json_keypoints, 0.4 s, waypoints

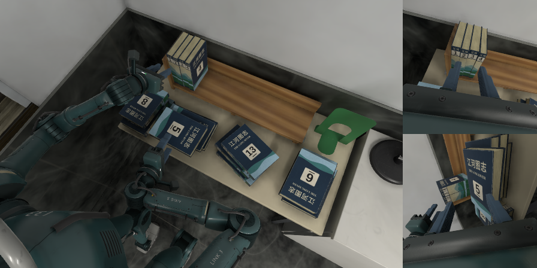R 419 28 947, 89 17 -42, -41 -8 -91, 62. L 625 160 1034, 86 1 -52, 1 -100 0, 34. Base. Camera 265 -249 1695, 30 24 -92, 49 -87 -7
{"right": {"points": [312.2, 7.9, 996.9, 436.1, 31.3, 984.3, 402.8, 24.9, 909.9]}, "left": {"points": [522.1, 159.1, 1095.5, 625.0, 133.1, 1033.5, 624.6, 186.8, 1033.5]}, "base": [0.0, 0.0, 0.000]}

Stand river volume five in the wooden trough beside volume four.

{"right": {"points": [294.6, 2.6, 901.1, 416.2, 26.3, 928.3, 407.1, 24.7, 847.0]}, "left": {"points": [522.3, 159.2, 1095.2, 625.2, 132.9, 1033.2, 624.8, 187.2, 1033.2]}}
